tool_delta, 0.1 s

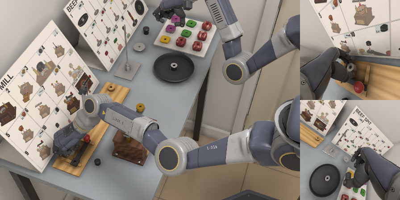R 63 915 1100, 0 100 0, -93 0 38, 22, tips 16 21 106, 17 73 108, 6 44 74, -10 40 66, -21 39 59. L -272 1102 701, 0 100 0, 95 0 30, 20, tips 16 -30 124, 24 -64 125, 6 -65 126, -10 -40 60, -21 -40 54. Base. Camera 1127, -1 77 64, 100 1 0

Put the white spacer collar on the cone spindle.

R500500500500500500501t500500500i501500500m500500499r500500499l500500499 L500500490500500500485t502483495i499507498m499510497r500499498l500499499 B500500500
